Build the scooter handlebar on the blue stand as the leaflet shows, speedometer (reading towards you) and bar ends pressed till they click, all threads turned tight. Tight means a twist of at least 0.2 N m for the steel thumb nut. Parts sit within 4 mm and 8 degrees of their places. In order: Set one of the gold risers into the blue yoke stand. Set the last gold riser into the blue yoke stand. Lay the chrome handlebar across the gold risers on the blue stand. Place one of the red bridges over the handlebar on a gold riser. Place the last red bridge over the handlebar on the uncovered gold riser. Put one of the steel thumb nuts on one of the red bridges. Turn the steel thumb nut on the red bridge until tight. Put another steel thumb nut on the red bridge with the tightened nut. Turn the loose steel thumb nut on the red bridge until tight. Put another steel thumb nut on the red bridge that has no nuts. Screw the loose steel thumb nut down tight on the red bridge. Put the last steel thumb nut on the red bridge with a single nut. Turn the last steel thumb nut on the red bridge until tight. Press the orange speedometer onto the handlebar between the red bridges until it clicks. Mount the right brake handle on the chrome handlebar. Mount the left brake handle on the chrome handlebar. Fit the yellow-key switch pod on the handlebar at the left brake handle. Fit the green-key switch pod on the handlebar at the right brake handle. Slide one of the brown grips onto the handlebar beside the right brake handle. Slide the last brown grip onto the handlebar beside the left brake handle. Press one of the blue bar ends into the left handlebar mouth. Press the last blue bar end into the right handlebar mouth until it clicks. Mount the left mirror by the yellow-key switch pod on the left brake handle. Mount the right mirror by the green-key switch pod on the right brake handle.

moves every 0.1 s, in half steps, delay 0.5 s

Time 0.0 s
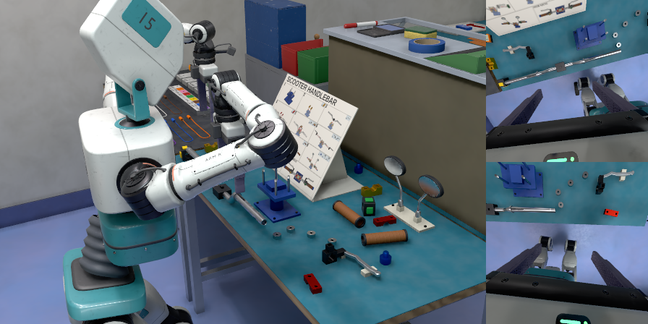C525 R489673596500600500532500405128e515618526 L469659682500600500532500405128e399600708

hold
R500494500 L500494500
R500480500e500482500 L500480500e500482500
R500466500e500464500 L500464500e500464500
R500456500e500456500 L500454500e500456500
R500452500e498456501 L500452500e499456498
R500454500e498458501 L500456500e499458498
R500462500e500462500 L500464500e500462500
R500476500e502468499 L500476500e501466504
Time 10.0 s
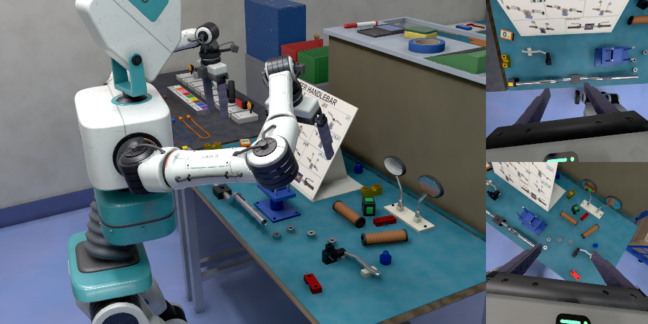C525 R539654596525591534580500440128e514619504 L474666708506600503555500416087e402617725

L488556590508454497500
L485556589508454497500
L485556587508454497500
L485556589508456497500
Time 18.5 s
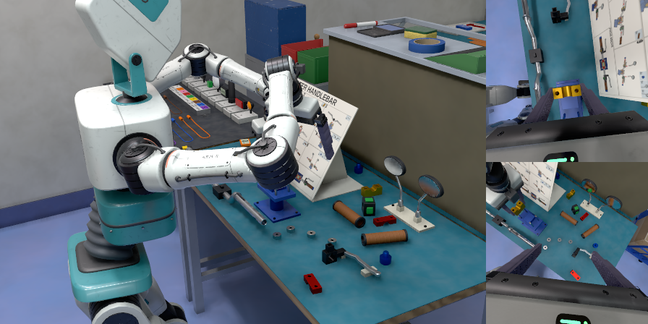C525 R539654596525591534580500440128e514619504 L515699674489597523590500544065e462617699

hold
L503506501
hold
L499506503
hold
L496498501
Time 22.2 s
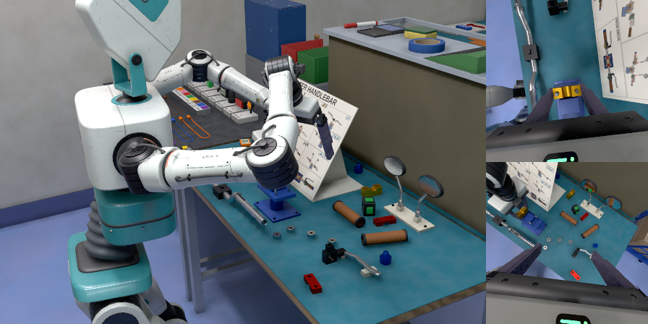C525 R539654596525591534580500440128e514619504 L515710674490597522590500543065e463622699

hold
L500500500500500500500
hold
hold
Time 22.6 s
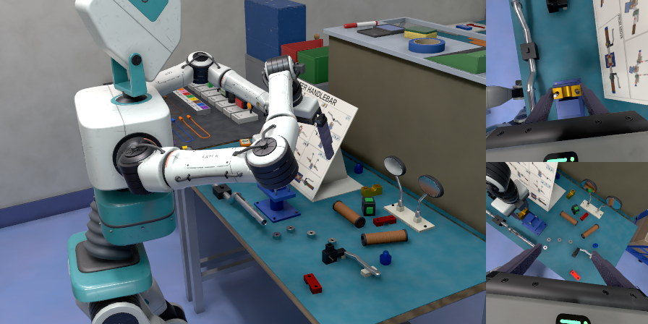C525 R539654596526591534580500440128e514619504 L515712674489597522590500543065e464623699

R500500500
L500500500500500500516
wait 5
L502494499
L503482495
L503464491
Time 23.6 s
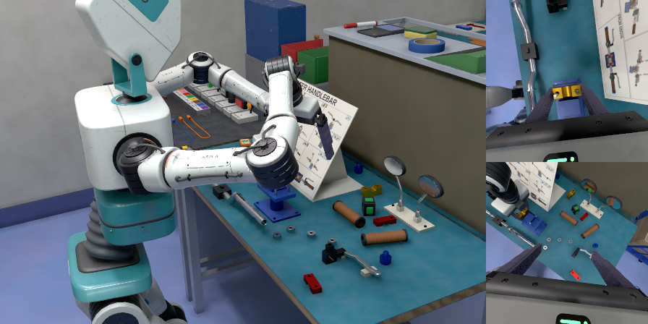C525 R539654596525591534580500440128e514619504 L515712674489597523590500543071e464623699

L504444488
L505428490
L504418494499498498500
L501416497
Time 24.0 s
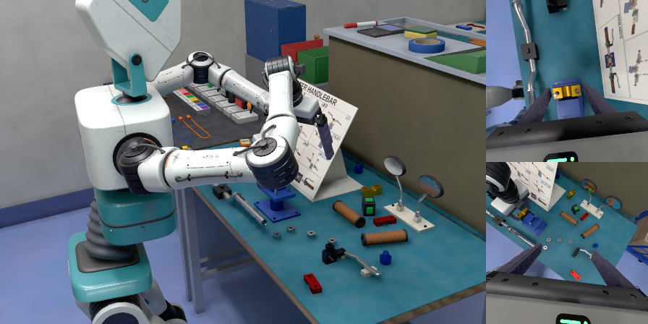C525 R539654597525591534580500440128e514619504 L516710673489597523590500543081e464622699

L500418500
L500430500
L500450500
L500468500
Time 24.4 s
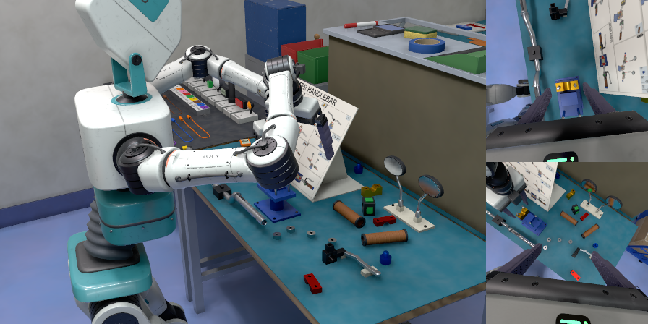C525 R539654596525591534580500440128e514619504 L517695671490597522590500543081e463615698

L500486500
L500498500
hold
hold
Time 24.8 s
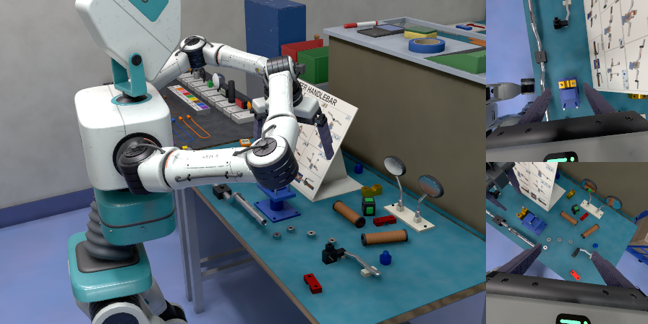C525 R539654596525591534580500440128e514619504 L517679671490597522590499543081e461609697

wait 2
B500500503
B500500510
B499500519
B499500527
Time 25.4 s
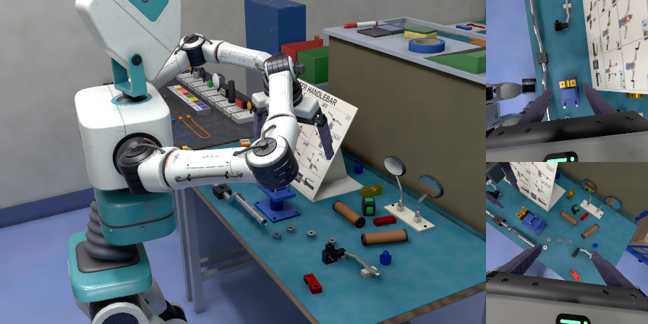C525 R539654597525591534580500440128e514619504 L516678671490597522590500543081e461608697

R499500503 L499500503 B498500535
B498500542
B498500549
L498500501 B498500555
B497500561
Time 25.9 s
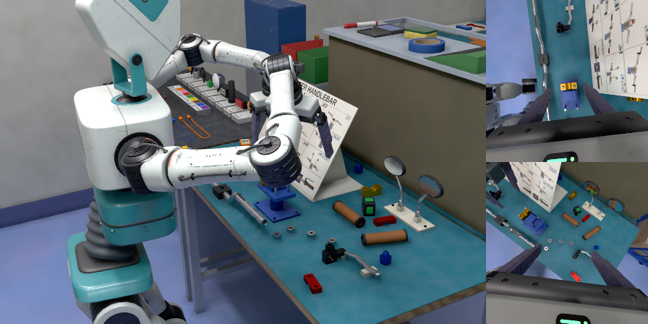C525 R538654602524591535583500444128e518619509 L513678675489597522588500547081e454608699

B497500567
R499498503 B497500571
B497499574
R500500500 B497499577
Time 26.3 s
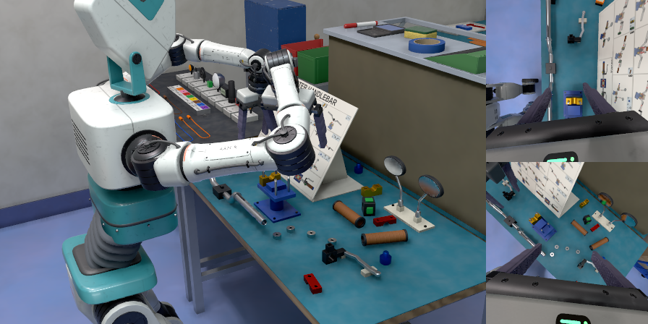C525 R535654616520591537589500454128e525619520 L501678686486597520582500557081e442608703

B497500579
L498500501 B497500580
B496500581
B496500580
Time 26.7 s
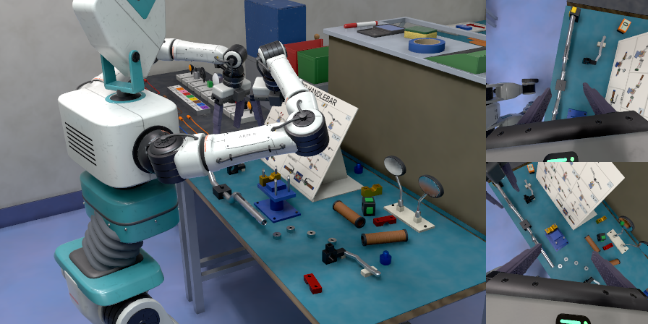C525 R526654640512591540596500472128e535619544 L478678701483597517569500572081e416608706

B497500578
B497499576
B497499572
B497500568
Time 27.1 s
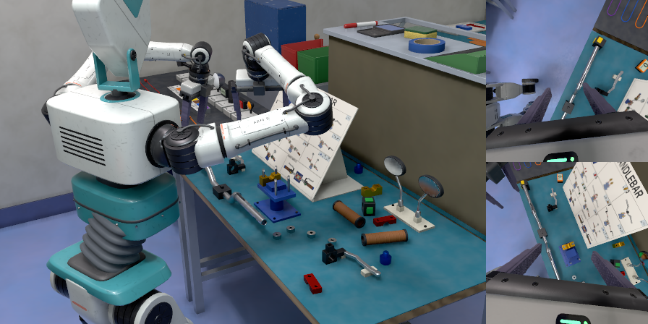C525 R509654665502591542600500497128e541619575 L447678713479597512549500587081e386608703

L502498499 B498500564
B498500558
B498500552
B498500545
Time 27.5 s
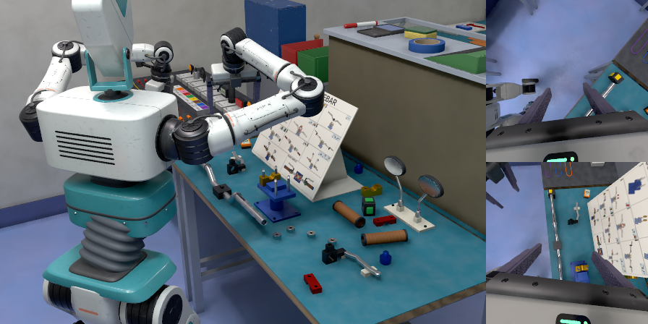C525 R483654687490591541597500524128e538619612 L411678717477597506524500597081e352608689

B498500538
R502500499 B499500530
L502500499 B499500522
B499500514
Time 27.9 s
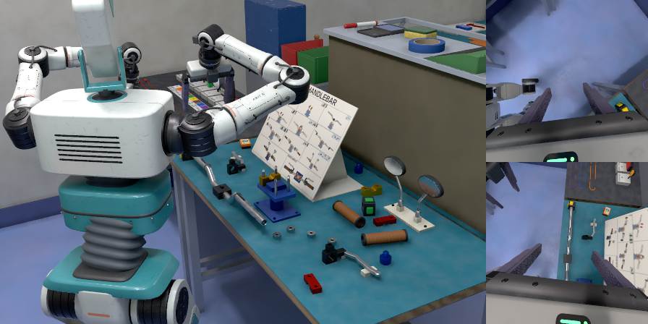C525 R464654697484591539592500540128e532619630 L388678714476597502507500600081e337608679

R502500499 L503500501
B505500494
B514500481
B524499467
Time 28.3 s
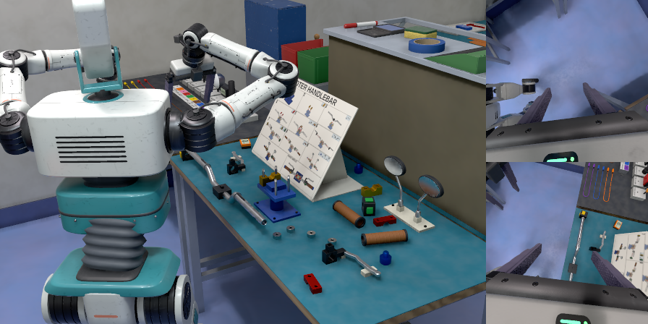C525 R448654702479591536586500551128e525619645 L371678710476597499494500600081e325608667

R503502503 L503502503 B532499454
R504502501 B540498443
B546497436
R503502501 L503502501498502501500 B549497431
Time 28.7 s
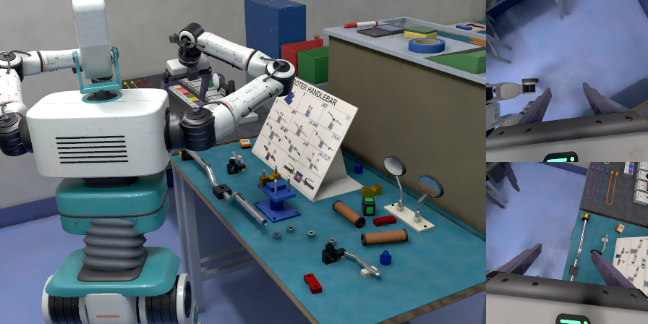C525 R447654703478591536585499552128e525619646 L370677709476597499493499600081e325608667

B550497429
B549497430
B546497434
B541497441
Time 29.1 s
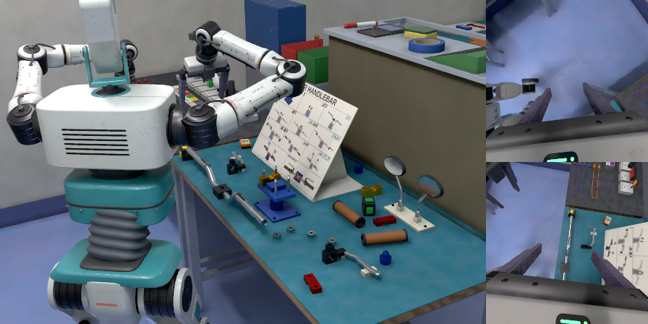C525 R468654711484591539592499538128e537619642 L393677730476597503509499600081e345608700

L500498500502500499500 B535498450
L497498499 B526499462
B516500476
R496498499 B507500490
